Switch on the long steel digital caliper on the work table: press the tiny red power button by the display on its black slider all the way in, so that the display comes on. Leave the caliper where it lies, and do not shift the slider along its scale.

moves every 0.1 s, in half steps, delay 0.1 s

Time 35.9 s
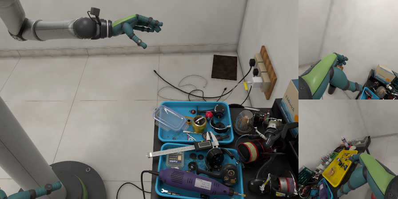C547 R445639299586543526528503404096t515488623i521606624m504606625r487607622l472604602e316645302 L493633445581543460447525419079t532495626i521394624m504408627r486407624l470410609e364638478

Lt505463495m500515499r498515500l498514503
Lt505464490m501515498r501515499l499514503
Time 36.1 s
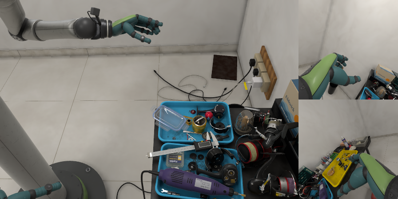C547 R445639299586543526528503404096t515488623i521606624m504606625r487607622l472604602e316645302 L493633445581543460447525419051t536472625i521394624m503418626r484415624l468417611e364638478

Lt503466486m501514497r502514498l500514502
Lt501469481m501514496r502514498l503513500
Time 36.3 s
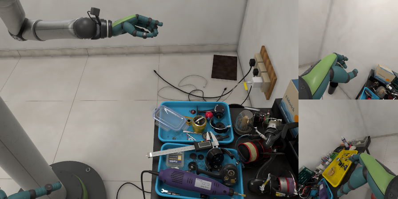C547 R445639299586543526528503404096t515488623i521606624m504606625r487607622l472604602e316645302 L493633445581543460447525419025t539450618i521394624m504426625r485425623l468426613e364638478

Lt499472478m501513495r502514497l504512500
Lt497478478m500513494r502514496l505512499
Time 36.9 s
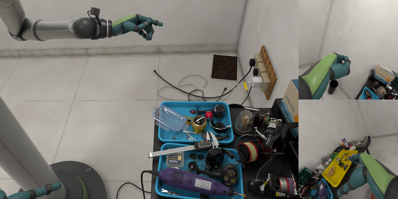C547 R445639299586543526528503404096t515488623i521606624m504606625r487607622l472604602e316645302 L493633445581543460447525419000t537417587i521394624m505450613r488450615l477448610e364638478

L512510468512508502500t503500498m500510491r501511492l504510496
L522518449521512505500m500509491r502510492l506504498
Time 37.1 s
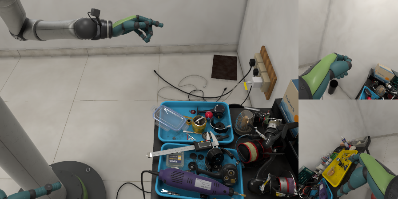C547 R445639299586543526528503404096t515488623i521606624m504606625r487607622l472604602e316645302 L494634442579546460444528422000t537417587i521394624m505457608r489457610l475456608e367639478

L528524432525516507500t504500498m500509490r501510491l506503498e566508512
L533526423529520508500t504500498m500508490r501509491l506503498
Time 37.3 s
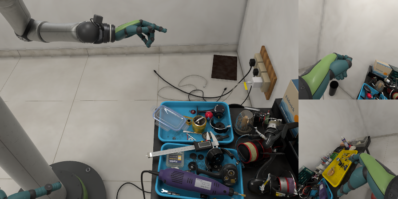C547 R445639299586543526528503404096t515488623i521606624m504606625r487607622l472604602e316645302 L497637435576551460439534428000t540417586i521394624m505462602r490463605l475455609e374640479

L534530419531520508500t504500498m500507490r501508490l506501499
L532532421531520508500t504499498m500506490r501508490l506501498
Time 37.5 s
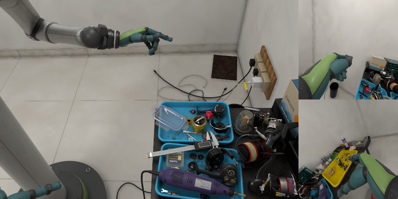C547 R445639299586543526528503404096t515488623i521606624m504606625r487607622l472604602e316646302 L500640428572557461434538435000t542417585i521394624m505466597r490468600l475457608e379640480

L530532422531520508500t503499497m501506489r501507490l506501499e587502499
L532534421531522508500t503499497m500504491r501506490l506500499
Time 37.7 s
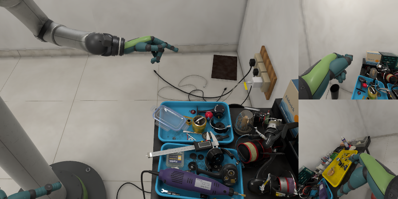C547 R445639299586543526528503404096t515488623i521606624m504606625r487607622l472604602e316646302 L504644417566565463427545448000t544415583i521394624m505471589r491474592l475457608e392642479

L532536421532522510500t503500497m500501493r501503492l506502498
L531538424532520510500t496502503m500499495r501501494
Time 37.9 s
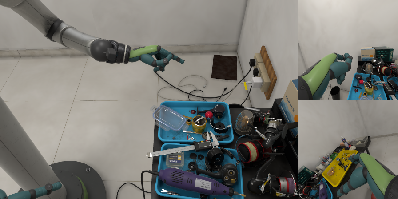C547 R445639299586543526528503404096t515488623i521606624m504606625r487607622l472604602e316646302 L508649409561572466422547460000t546415581i521394624m505473584r492477586l478457607e401642477

L531540424531520508500t491502506m500499496r500500495
L531544424531520508500t493502505m500499496r500500495l503502498e574498464
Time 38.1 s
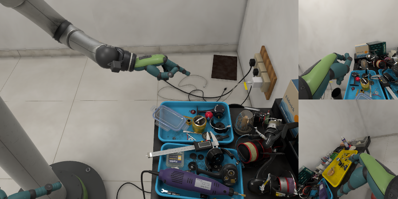C547 R445639299586543526528503404096t515488623i521606624m504606625r487607622l472604602e316646302 L511653400556578471417549472000t542416584i521394624m505472581r492477583l478459606e410643473

L529546426529520508500t494501503m500498496r500500495l503502498
L527550430529520508500m500498496r500499496l503502498
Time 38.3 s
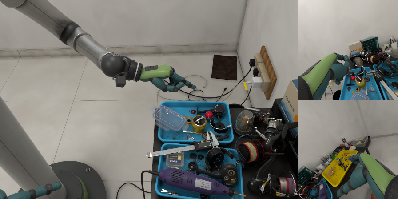C547 R445639299586543526528503404096t515488623i521606624m504606625r487607622l472604602e316646302 L514659392551583477414549484000t538417586i521394624m505471578r492477580l478461605e418642468

L526554432531522508500m500498497r500499496l503502498
L524558436529520508500m500498496r500499496l503502497
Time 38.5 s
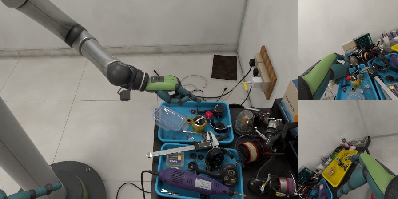C547 R445639299586543526528503404096t515488623i521606624m504606625r487607622l472604602e316646302 L517665385547587483412547497000t537417587i521394624m505470576r492476578l478462604e424642463

L521556445525518509500m500498496r500499496l503502497
L517550456521514505500m500498496r500498496l503502497
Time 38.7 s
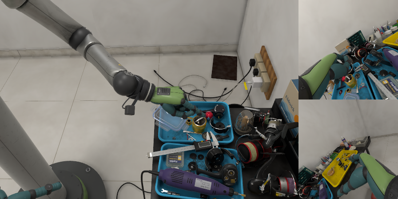C547 R445639299586543526528503404096t515488623i521606624m504606625r487607622l472604602e316646302 L520672379543590489410544508000t536417587i521394624m505468573r492475575l478464602e428642457

L512540470514510502500m500498497r500498496l504503497e523496473
L506528483m500497497r500498496l504502497
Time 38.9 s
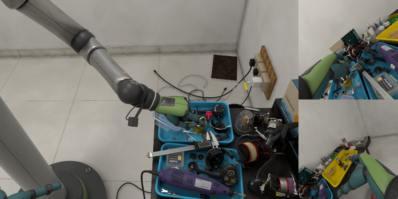C547 R445639299586543526528503404096t515488623i521606624m504606625r487607622l472604602e316646302 L521676375542591493410542514000t536417587i521394624m505467571r492474572l481465600e431642454

L503514494502502502500m500497497r499498496l504501497
Lm500497497r499498496
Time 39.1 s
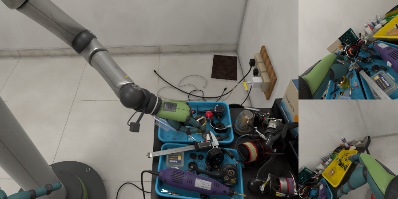C547 R445639299586543526528503404096t515488623i521606624m504606625r487607622l472604602e316645302 L521678374541591494410542515000t536417587i521394624m505465569r492473570l483467598e431642453

Lm500497497r499498497l502500498
Lm500497497r500498497l502500498
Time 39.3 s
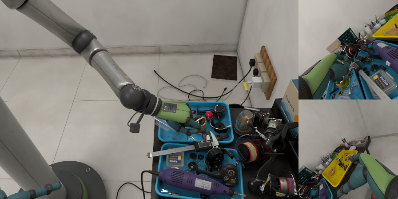C547 R445639299586543526528503404096t515488623i521606624m504606625r487607622l472604602e316645302 L521678374541591494410541515000t536417587i521394624m505463567r491471567l483468597e431642453

Lm500497497r500497497l502500498
Lr500497497l502500497
